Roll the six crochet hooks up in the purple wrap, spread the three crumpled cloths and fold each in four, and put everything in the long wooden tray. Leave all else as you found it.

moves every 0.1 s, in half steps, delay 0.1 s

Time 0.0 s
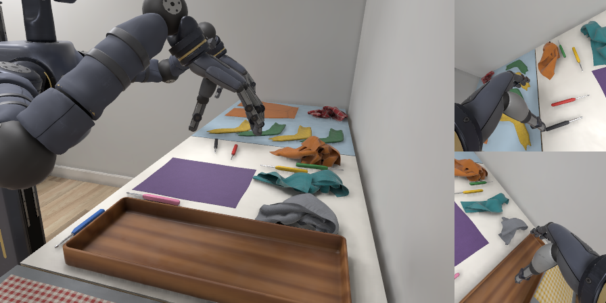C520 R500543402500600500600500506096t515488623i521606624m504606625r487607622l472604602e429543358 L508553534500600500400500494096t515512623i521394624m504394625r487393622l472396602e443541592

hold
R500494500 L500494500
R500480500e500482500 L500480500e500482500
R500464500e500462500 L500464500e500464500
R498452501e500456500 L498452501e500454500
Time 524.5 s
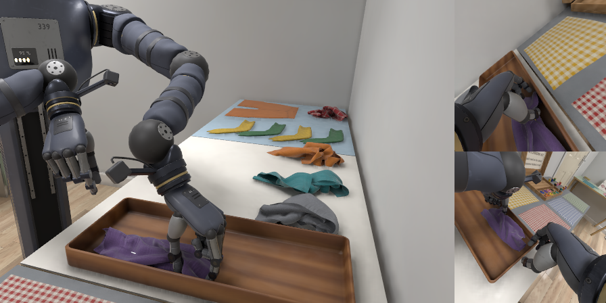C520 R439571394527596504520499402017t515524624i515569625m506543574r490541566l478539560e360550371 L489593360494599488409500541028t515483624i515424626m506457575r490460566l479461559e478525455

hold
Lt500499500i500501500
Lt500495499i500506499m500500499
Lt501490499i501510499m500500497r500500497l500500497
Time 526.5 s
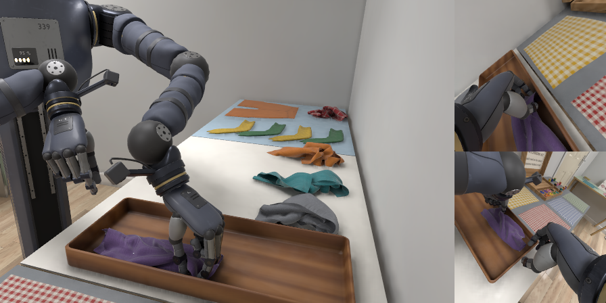C520 R439571394527596504520499402017t515524624i515569625m506543574r490541566l478539560e360550371 L489593361494599488409500541000t515464623i516442624m507456572r490460565l479461558e478525455

L498500501t500496499i500504499m499500500r500500499l500500499
Lt501494498i501506498m500500498r500499498l500499498
Lt501489496i502511496r500500497l501500497
Lt501491497m500500497r500500497l501499497
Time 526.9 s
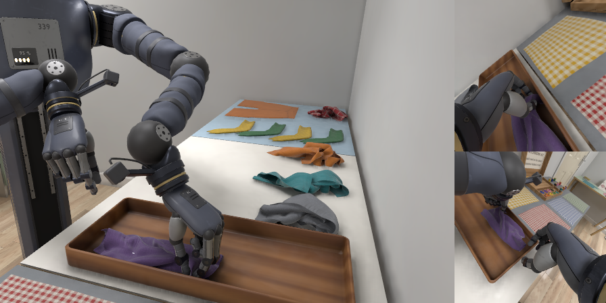C520 R439571394527596504520499402017t515524624i515569625m506544574r490541566l478539560e360550371 L489593361494599488409500541000t516461622i517446623m506456571r490460563l479460556e478525455

Lm500500497r500500497l501499498
Lm500500497l500500498
L498500501m500500497r500500497l500500498
Li501507498m500500497r500499497l500500498
Lm500500497l500499498
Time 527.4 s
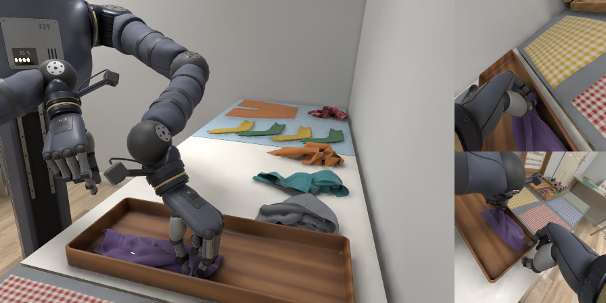C520 R439571394527596504520499402017t515524624i515569625m506543574r490541566l478539560e360550371 L488593361494599488409500541000t516461622i517445623m506456567r490459559l479460553e478525455

Lt500492498m500500497r500499498l500499498
Li501508497m500500497r499499498
Lm500499498l500499499
Lt501491497r499499499
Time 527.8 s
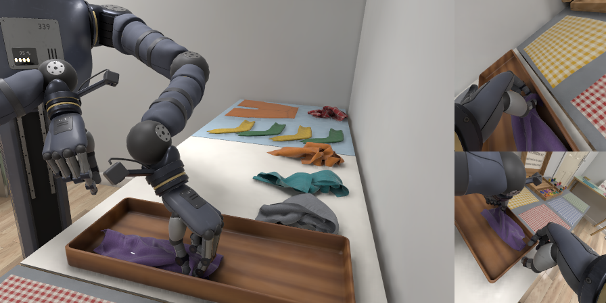C520 R439571394527596504520499402017t515524624i515569625m506543574r490541566l478539560e360550371 L488593361494599488409500541000t516461623i516445624m507455563r490458556l478458551e478525455

Li502509497r500499499
L500498500
L498492501
L499484503t500490497
L500480504
L499480507
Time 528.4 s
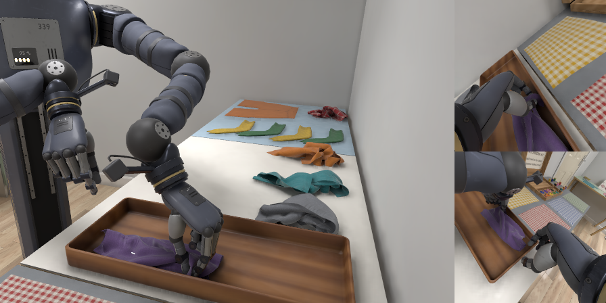C520 R439571394527596504520499402017t515524624i515569625m506543574r490541566l478539560e360550371 L488590361494599488409500541000t516460623i517445624m506455563r490457556l478458551e479523456

L498482510i501510496
L499480512
L497478514
L495478519
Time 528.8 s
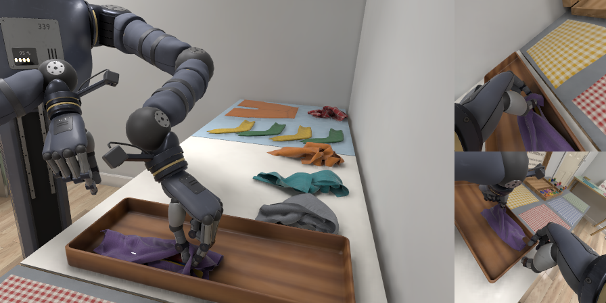C520 R439571394527596504520499402017t515524624i515569625m506544574r490541566l478539560e360550371 L488586363494599488409500541000t516460623i517445624m507455563r490457556l478458551e482522459

L492476526e520482520
L491478528
L495486518
hold
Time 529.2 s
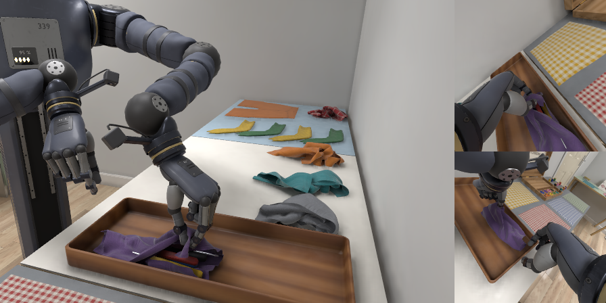C520 R439571394527596504520499402017t515524624i515569625m506543574r490541566l478539560e360549371 L486581369494599487409500541000t516460623i517445624m507455563r490457556l478458551e486519463

hold
hold
L498500501
L499500503
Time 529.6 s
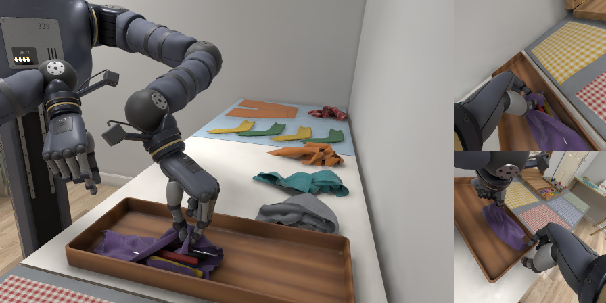C520 R439571394527596504520499402017t515524624i515569625m506543574r490541566l478539560e359549371 L486581369494599488409500541000t516460623i517445624m507455563r490457556l478458551e486519463

L501500513500504500500
L502502523500510500500
L501502528500512500500
L500502526500510500500
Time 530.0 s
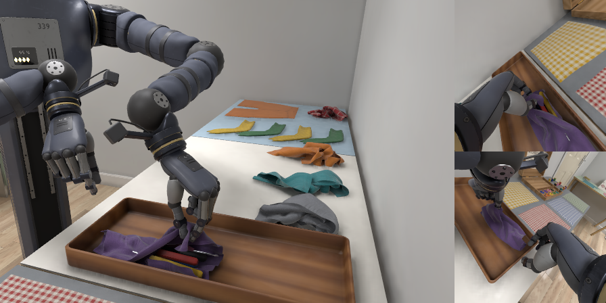C520 R439571394527596504520499402017t515524624i515569625m506543574r490541566l478539560e359549371 L486582373494599488411500546000t516460623i517445624m507455563r490457556l478458551e489519467

L502504519500510500500
L501506513500510500500
L500506509500510500500
L501508506500512500500
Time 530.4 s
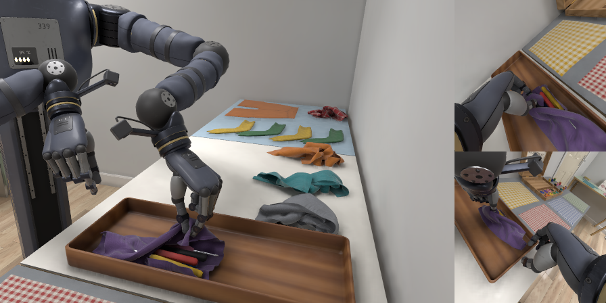C520 R439571394527596504520499402017t515524624i515569625m506543574r490541566l478539560e359549371 L486583376493599488415500552000t516460623i517445624m507455563r490457556l478458551e491519472

L500514504500512500500
L498518505500510500500
L500520504500510500500
L501518502500510500500
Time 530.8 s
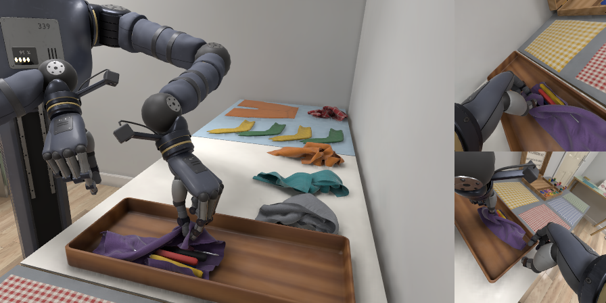C520 R439571394527596504520499402017t515524624i515569625m506543574r490541566l478539560e360549371 L486586377492599489420500560000t516460623i517445624m507455563r490457556l478458551e491521474

L500512500t500495498i501505498m500500502r500501502l500501501
L500504500500502500500t499506500i499495500m500501503r500502506l501501502
Lt499512501i498488501m500501509l501502507
Lt499514501i498487501m500501506
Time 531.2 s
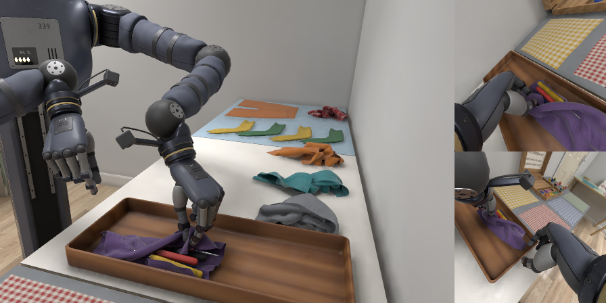C520 R439571394527596504520499402017t515524624i515569625m506543574r490541566l478539560e360549371 L486588377492599489422500562001t515465623i516441624m507456567r490459561l479460554e491521474

Lt500510501i499491501r500500502l500501505
Lt500504501m500500502r500500502l500501503
Lm500500502r500500502
L498498501500502500500r500500502
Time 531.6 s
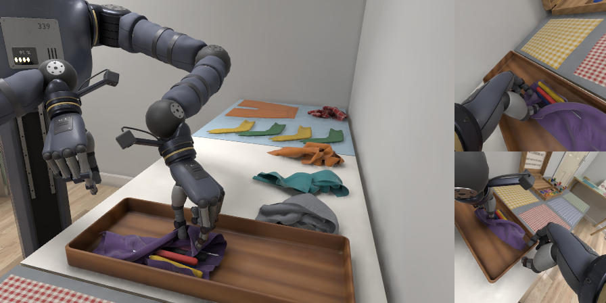C520 R439571394527596504520499402017t515524624i515569625m506543574r490541566l478539560e360549371 L486588377492599489422500562015t515474625i515432625m507456572r490460564l479461559e491521474

L500486500500510500500m500500502r500500502e507484506
L503474501500516500500r500500502e511476510
L507470501500520500500
L509472500500522500500
